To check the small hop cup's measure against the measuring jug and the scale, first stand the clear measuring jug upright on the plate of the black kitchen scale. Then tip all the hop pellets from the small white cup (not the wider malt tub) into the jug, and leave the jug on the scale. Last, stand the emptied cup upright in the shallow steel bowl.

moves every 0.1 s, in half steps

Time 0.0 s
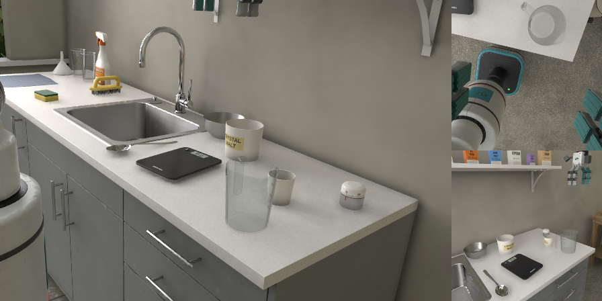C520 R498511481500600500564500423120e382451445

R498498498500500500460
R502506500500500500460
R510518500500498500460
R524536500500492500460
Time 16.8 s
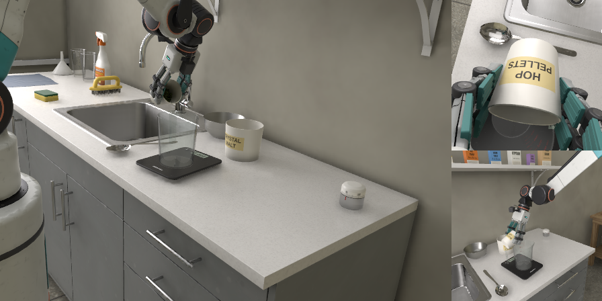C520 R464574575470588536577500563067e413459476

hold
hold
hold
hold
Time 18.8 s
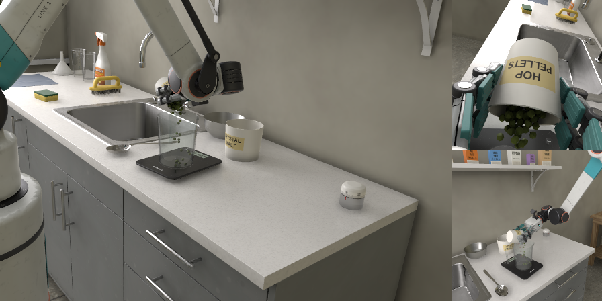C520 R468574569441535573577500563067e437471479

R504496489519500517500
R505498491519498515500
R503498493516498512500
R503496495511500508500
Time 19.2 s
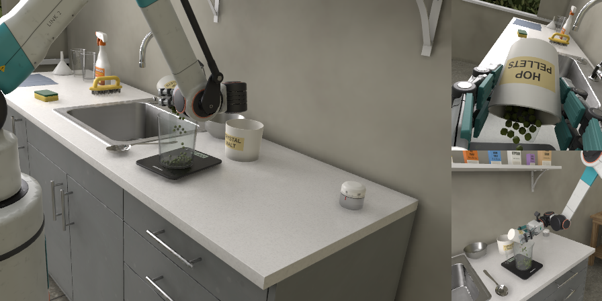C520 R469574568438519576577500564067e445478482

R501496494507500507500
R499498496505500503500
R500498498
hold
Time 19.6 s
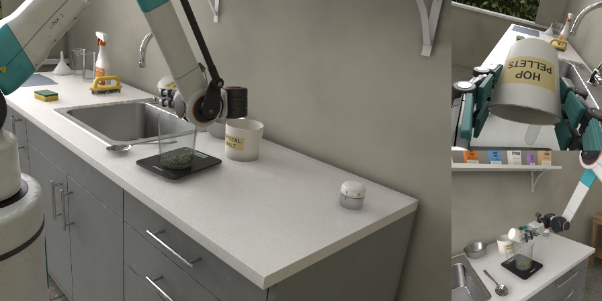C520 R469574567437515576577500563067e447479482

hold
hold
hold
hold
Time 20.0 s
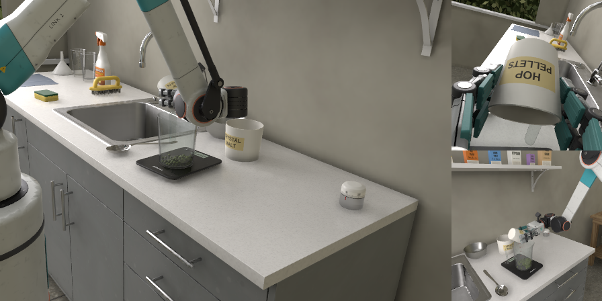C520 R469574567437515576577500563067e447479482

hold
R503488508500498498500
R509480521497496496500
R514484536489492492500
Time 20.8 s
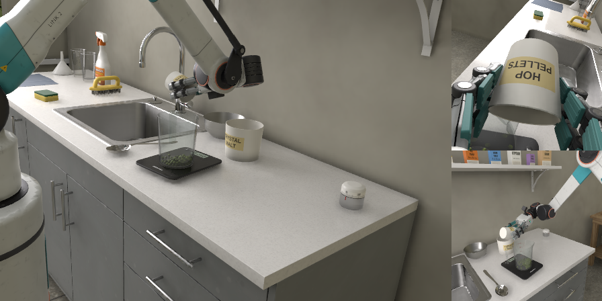C520 R475571581431539560566501575067e443478486

R516500536482484477500
R515500534482484477500
R515502534482482475500
R516504536484482474500
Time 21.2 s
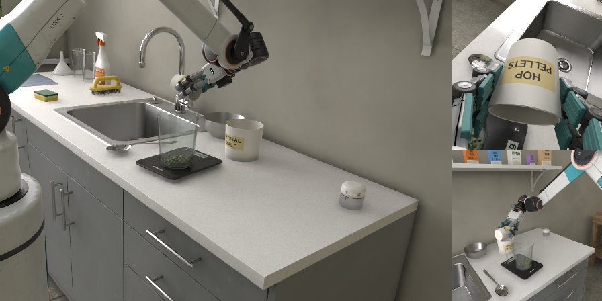C520 R479572589432560543554501584067e441480492

R516504536486482474500
R517504534485482472500
R517504534487482472500
R518504536487482472500
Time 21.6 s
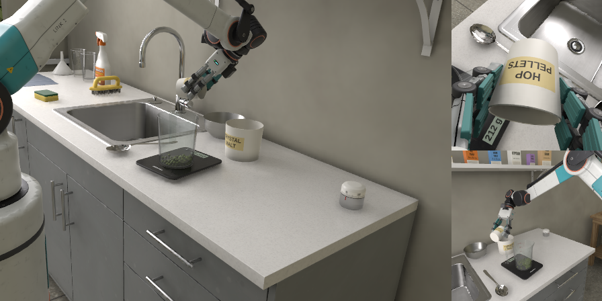C520 R483574597442577526541501591067e440485499

R518504536489482471500
R518504536491482471500
R517506534491482471500
R517506534493482469500
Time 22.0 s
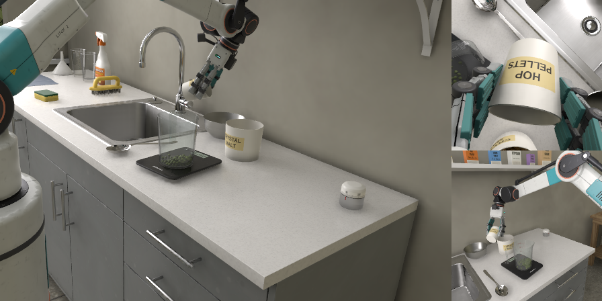C520 R488576606457590512528501596067e438490507

R518506536493482469500
R518506536495482468500
R520508535497482468500
R519508533497482470500
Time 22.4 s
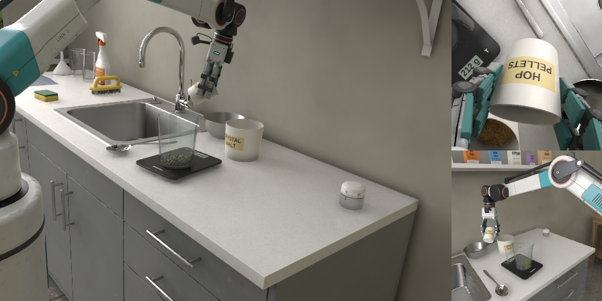C520 R492578614478598502514501599067e435495514

R519508533497482470500
R518508536499482468500
R518508538501482467500
R518508536503480467500
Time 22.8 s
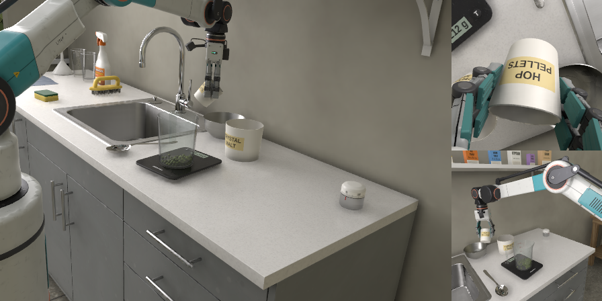C520 R497580623502600499499501600067e432499520

R520508535503480469500
R520508535503482469500
R518510536505482469500
R518512536507482468500
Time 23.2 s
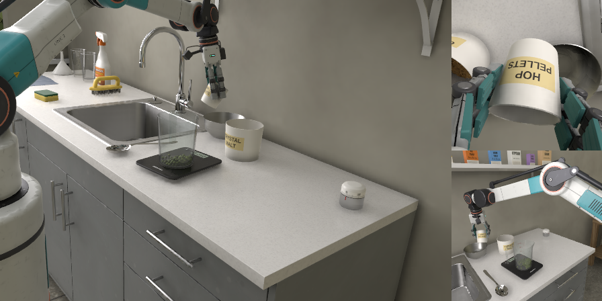C520 R501582631525597503485500599067e428500523

R518510536507480468500
R518510536509480468500
R518514536509482470500
R518516536512482472500
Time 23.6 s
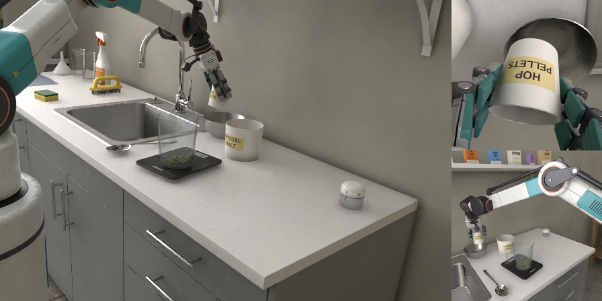C520 R505585640545588514470500596067e424500525

R520516537512480472500
R518520536510484474500
R516524536509486480500
R512526526508490487500
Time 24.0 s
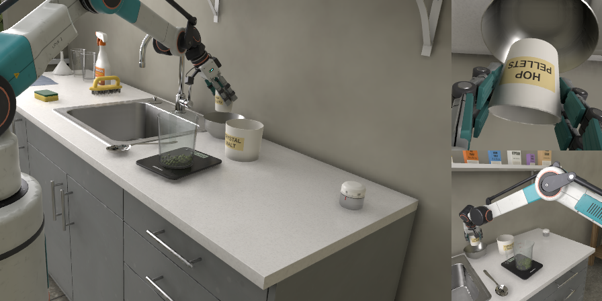C520 R509590648557579524460501592067e424504528

R508522513
R502512502
hold
hold
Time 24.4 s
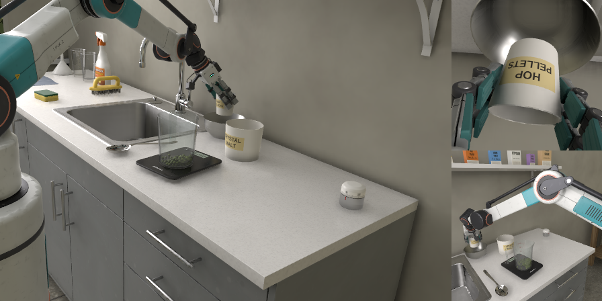C520 R510593650558577527458500591067e424507529

hold
R501510496
R501526494
R501544494
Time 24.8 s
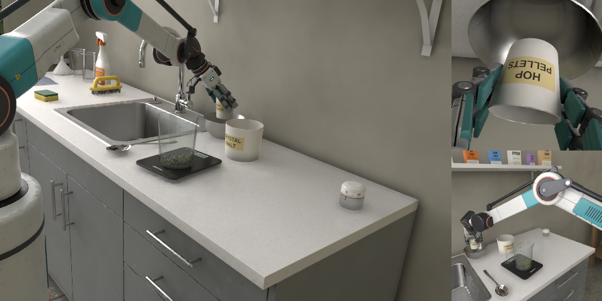C520 R510598649558577527458500591067e425508529

R499558494
R499558496
R500546498
R499534496500500500500
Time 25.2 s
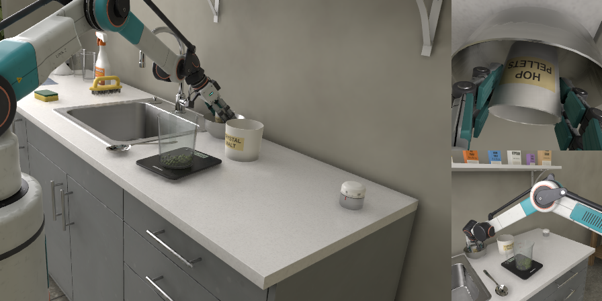C520 R510611649558577527458500591067e426514532

R499522496
R499514496
R500506498
R500500498
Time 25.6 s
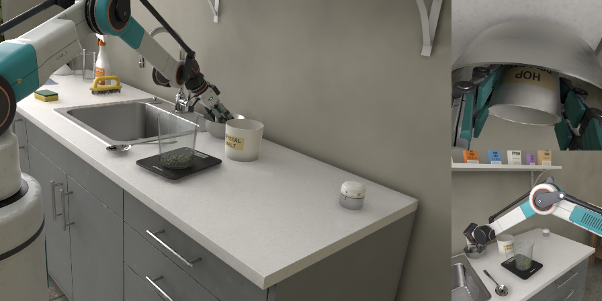C520 R510614649559576527458500591067e426517533

hold
hold
R500498498500500500519
hold
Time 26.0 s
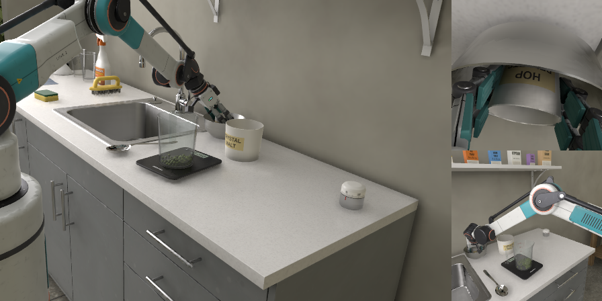C520 R510614649559576527458500591068e426517533

hold
hold
hold
hold
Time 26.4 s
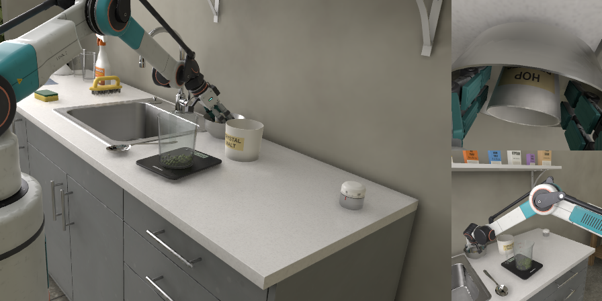C520 R510614649559576527458500591087e426517533

R497488496
R495476495
R487456492
R478434487
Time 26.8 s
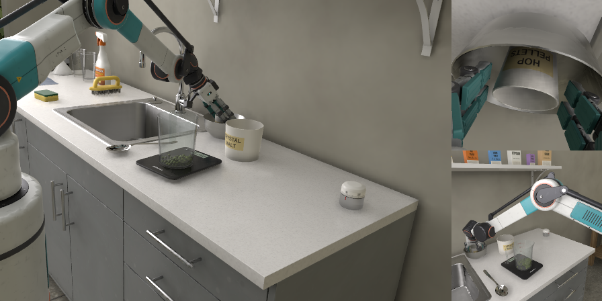C520 R508607649559576527458500591087e425513532

R469416483
R462410478
R462416478
R465426481
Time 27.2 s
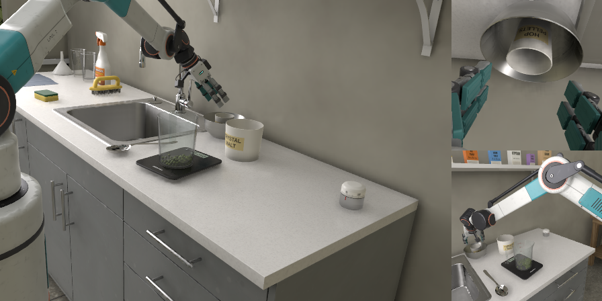C520 R500589644559576527458500591087e419498525

R473444486
R484462490
R493478493
hold
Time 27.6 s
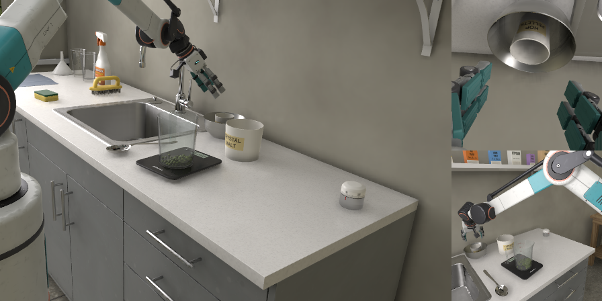C520 R496582643559576527458500591087e417491522

hold
hold
hold
hold
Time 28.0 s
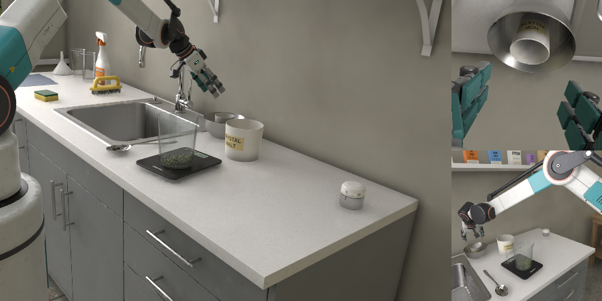C520 R496583643559576527458500591087e416491522

hold
hold
hold
hold
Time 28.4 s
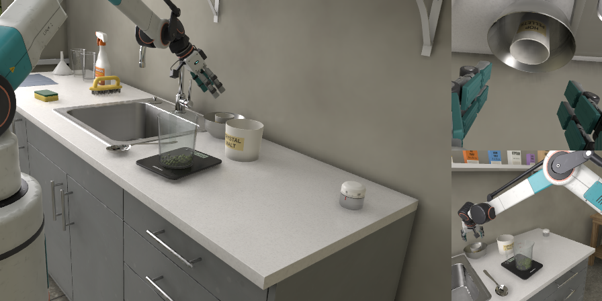C520 R496583643559576527458500591087e416491522

hold
hold
hold
hold
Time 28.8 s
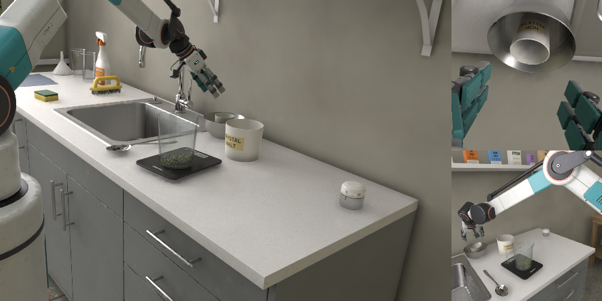C520 R496583643559576527458500591087e416491522

hold
hold
hold
hold
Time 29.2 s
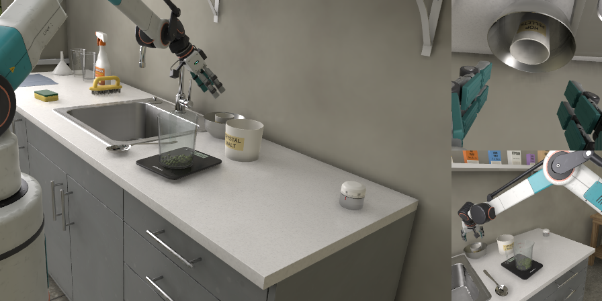C520 R496583643559576527458500591087e416491522

done
